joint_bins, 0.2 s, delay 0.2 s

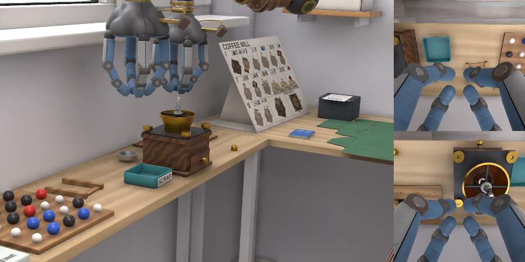R joints 27 38 -81 98 38 -102 24, 576 17 196, 1 0 -100, 79 61 0, 23, tips 0 -21 178, 22 0 178, 0 22 178, -21 0 178. L joints 60 74 -113 112 66 -76 6, 573 281 229, 0 1 -100, -62 79 1, 25, tips 0 22 179, 22 0 179, 0 -22 179, -22 0 179. Torso joints 544. Camera 7 1529 461, 32 -92 -23, -94 -33 4

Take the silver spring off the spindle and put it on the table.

120 128 131 126 128 128 133 32 128 128 128 128 128 128 128 128 128 128 128 128 128 128 128 128 128 128 128 33 128 128 128 128 128 128 128 128 128 128 128 128 128
